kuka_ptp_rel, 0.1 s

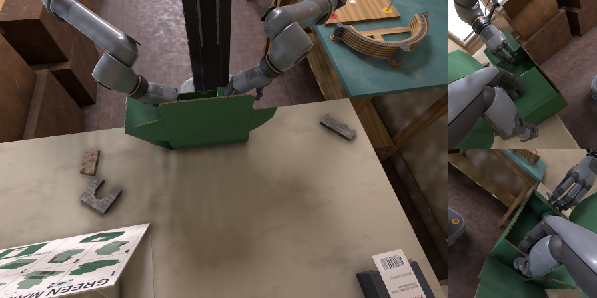R joints 24 67 -37 111 97 -62 -54, 481 -213 860, 0 0 -100, 7 100 0, 0, tips 17 36 123, 24 50 124, 6 50 124, -13 49 121. L joints 38 32 -38 103 73 -82 -39, 517 19 910, 0 4 -100, 7 100 4, 62, tips 17 -7 124, 27 -86 124, 6 -86 124, -16 -87 121. Torso joints 677. Base. Camera 986 -140 1520, -45 9 -89, 19 98 1

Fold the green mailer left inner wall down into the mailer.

R: PTP_REL {A1 0.02, A2 -0.03, A3 -0.01, A4 -0.06, A5 0.01, A6 -0.02, A7 -0.03}
L: PTP_REL {A1 -0.03, A2 -0.92, A3 -0.48, A4 -2.12, A5 -0.24, A6 1.40, A7 -1.55}
L: GRIP(55.3)
L: SET_thumb({thumb_x 0.0, thumb_y -2.0, thumb_z 0.0})
L: SET_index({index_x -1.0, index_y 2.0, index_z 0.0})
L: SET_middle({middle_x 0.0, middle_y 2.0, middle_z 0.0})
L: SET_ring({ring_x 0.0, ring_y 2.0, ring_z 0.0})
